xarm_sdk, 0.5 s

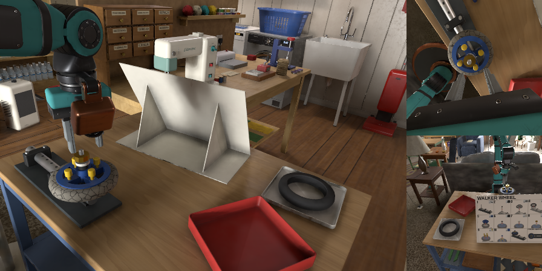R 392 224 183, 0 -1 -100, 99 14 0, 44. Camera 337 -352 488, 45 77 -45, 88 -47 7
arm.set_servo_cartesian([391.9, 224.2, 182.5, -179.9, 0.5, 97.8])
arm.set_gripper_position(341)

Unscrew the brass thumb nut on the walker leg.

arm.set_servo_cartesian([382.1, 247.4, 166.4, -180.3, 0.4, 53.0])
